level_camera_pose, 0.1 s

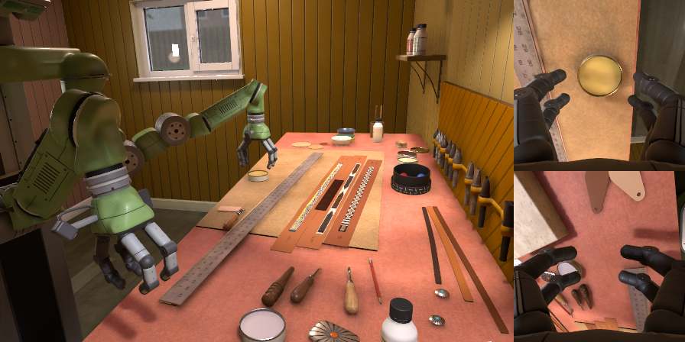R -182 319 489, 23 97 -12, -76 26 59, 49, tips 18 -33 132, 18 32 132, -18 32 132, -18 -33 132. L -13 369 1312, 0 100 0, -92 0 39, 85, tips 19 51 147, 18 -50 146, -18 -50 147, -18 50 147. Camera 433, -1 29 96, 100 4 0
R454580372523597488424526559049t500500500i500500500m500500500r500500500 L497592578500600500408500539085t500500500i500500500m500500500r500500500

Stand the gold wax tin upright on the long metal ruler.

R455580372523597488424526559050 L497596578500600500408500538085
